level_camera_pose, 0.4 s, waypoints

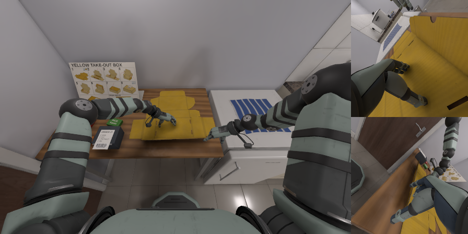R 197 559 284, -11 99 1, -99 -11 8, 59, tips 13 -10 103, 13 85 105, 5 37 62, -9 34 55. L -53 620 425, 3 100 -1, -99 3 -16, 81, tips 12 8 103, 18 -89 104, 3 -90 105, -11 -90 102. Base. Head 0 52. Camera 634, 0 78 62, 100 0 0
R549640321489599501401489508059t500500500i500500500m500500500r500500500 L487655356503600499401503484081t500500500i500500500m500500500r500500500 B500500500 E500500

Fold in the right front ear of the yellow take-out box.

R553651327489599501401489505059i500504499 L487658356500600497401500483081t503498501m497500501 E500499
